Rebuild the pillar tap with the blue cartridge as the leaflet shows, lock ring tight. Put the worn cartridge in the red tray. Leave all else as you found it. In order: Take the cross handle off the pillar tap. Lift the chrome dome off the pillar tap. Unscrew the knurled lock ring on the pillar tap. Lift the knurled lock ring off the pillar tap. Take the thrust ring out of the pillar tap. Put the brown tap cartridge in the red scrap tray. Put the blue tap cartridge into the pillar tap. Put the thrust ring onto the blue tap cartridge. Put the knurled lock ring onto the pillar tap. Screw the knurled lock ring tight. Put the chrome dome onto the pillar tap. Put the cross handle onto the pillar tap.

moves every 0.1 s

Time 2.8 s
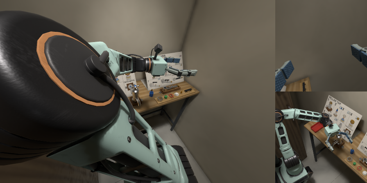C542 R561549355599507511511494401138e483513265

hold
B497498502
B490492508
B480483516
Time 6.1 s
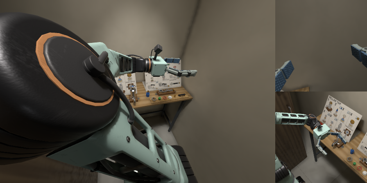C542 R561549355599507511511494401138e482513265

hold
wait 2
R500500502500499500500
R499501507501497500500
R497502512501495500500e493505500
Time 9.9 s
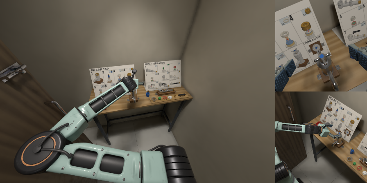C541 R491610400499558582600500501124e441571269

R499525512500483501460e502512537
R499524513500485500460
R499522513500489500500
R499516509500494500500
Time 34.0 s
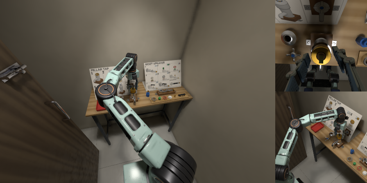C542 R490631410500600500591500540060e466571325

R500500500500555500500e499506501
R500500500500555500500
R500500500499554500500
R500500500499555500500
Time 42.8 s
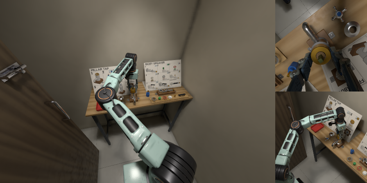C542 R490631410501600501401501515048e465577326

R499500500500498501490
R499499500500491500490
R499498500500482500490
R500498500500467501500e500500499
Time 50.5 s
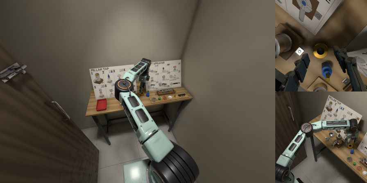C542 R512642427492599511539493592064e483576340

R498450499509514509500
R496457496509514509500e488474485
R493466493509513509500
R491476490509513509497
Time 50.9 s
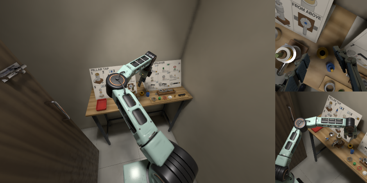C542 R510625425481594528558488580064e477563332

R490481488509513509500
R489485486509513509500
R488488485509514509500
R487491484508513508500e477493471
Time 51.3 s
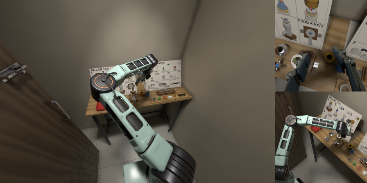C541 R505618418476586545575487564061e467556320

R486493484508513508500
R485494483509514509497
R486494483510514509500
R486496483509513509495
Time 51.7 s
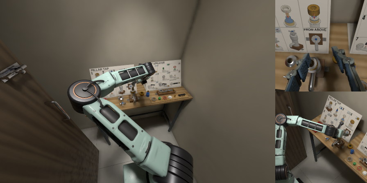C541 R499616411476575562589490545057e458553305

R486499484509513509500
R486504486509513509500e480510465
R485512488509514509500e479519467
R488521494507511507500
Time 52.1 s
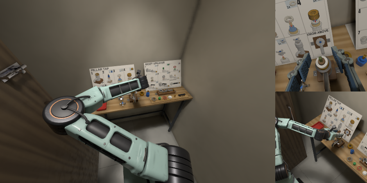C541 R493619405481562576597498526056e449557289

R492531500504507504500
R496530505502503502500
R498519505
R500509502
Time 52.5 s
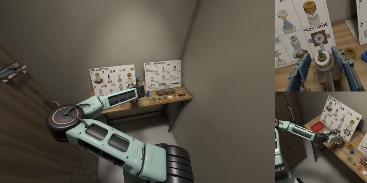C542 R491629406482559579598500522056e446566288

hold
R500501500
R500500500500500500460
R499500500500500500460
R499500500500500500460
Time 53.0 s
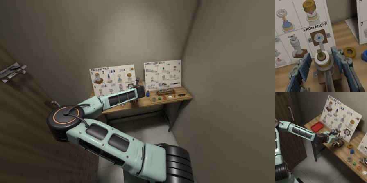C542 R491630406482559579598500522049e445567288

R500500500500500500460
R500500500500500500462
hold
hold
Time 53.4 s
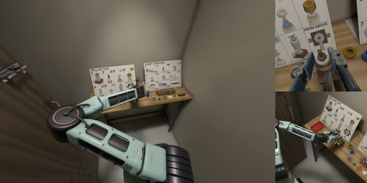C542 R491630406482559579598500522037e445567288

hold
R500487500
R501473500e504483494
R503461499e506476492
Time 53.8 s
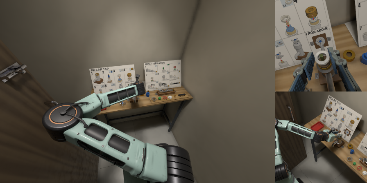C541 R491622406483559579598500522037e446563287

R506458499
R516486495
R526521492
R529541492
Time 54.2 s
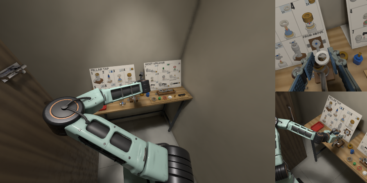C542 R499621404482559579598500522037e449558289

R528546492e500531530
R526546492
R526548492
R524548492
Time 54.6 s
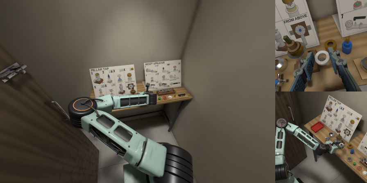C542 R511641401482559579598500522037e450571302

R521547493
R513540496
R506531498
R501520499
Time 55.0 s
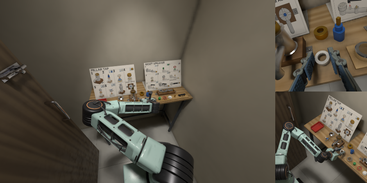C542 R516657399482559579598500522037e452584311

R500513499
hold
R500501500
hold
hold
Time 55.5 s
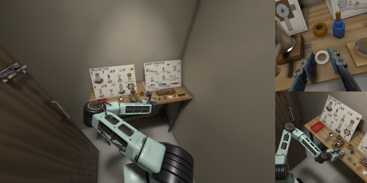C541 R516659399482559579598500522037e452586311

R500500500500500500518
hold
hold
hold
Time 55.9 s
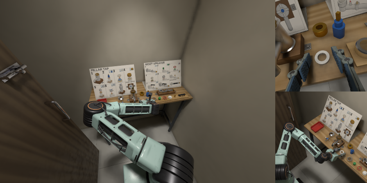C542 R516659399482559579598500522055e452586311

hold
hold
R500495499
R501485497e499492497
R500472494e498483493
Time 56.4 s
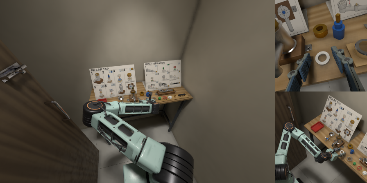C542 R516657398482559579598500522056e452585310

R498461493e496473488
R493456494500500500494e495467482
R486457498e493467475
R477461502500500500488e491471468
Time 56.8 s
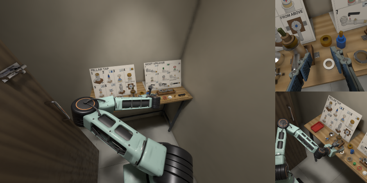C542 R513639396482559579598500522049e450571302

R468466507e491475464
R464472510500500500492e492481465
R462476513
R467483515500500500497
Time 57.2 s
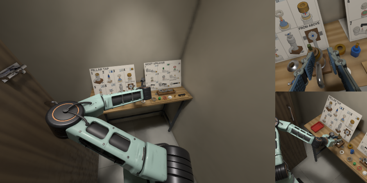C542 R497625400482559579598500522036e447562287

R478496518
R488504517
R494505512
R498503506
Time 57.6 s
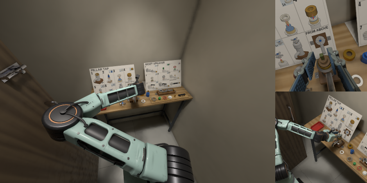C542 R491625407483560578598500521034e447562287

hold
hold
hold
R500500500500500500466
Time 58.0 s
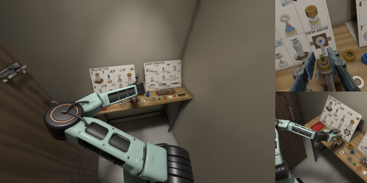C542 R491625407482559579598500521034e447562288

hold
hold
hold
hold
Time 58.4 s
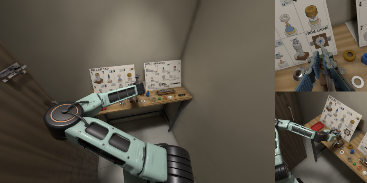C542 R491625407482559579598500521008e447562288

hold
hold
hold
R500487500
R499472499e504484492
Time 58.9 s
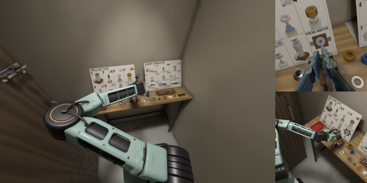C542 R491623407483559579598500521008e447561287

R493461497500499500500
R484460495500497500500
R469477490500495500500
R456500485501493500500e493503472
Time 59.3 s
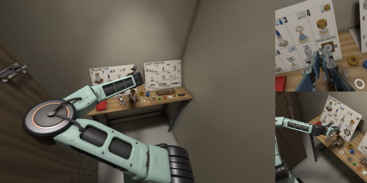C541 R483609405479560577597500526008e449551279

R449512484501492500500e489513471
R448515483500492500500e491513472
R450515483500492500500e494511475
R450516483500491500500e495511477
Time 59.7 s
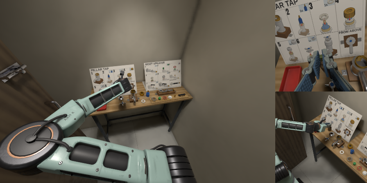C542 R461615397470559575593500537008e445557266

R450515483500491500500e496511479
R450515483500492501500e496511480
R450515483500492501500e497511482
R449516483500492500500e497513482
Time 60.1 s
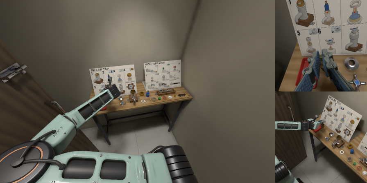C541 R439621390461559571588500548008e443562257

R451517483500492500500e498512486
R457518485500492500500e497514490
R471522490e496517495
R488521496500498500500e496517499
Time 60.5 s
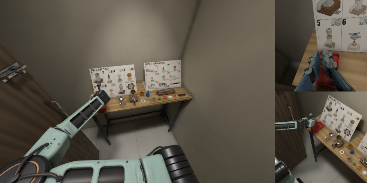C541 R421630384455559567582500557008e442568252

R497513499
hold
hold
R501499500
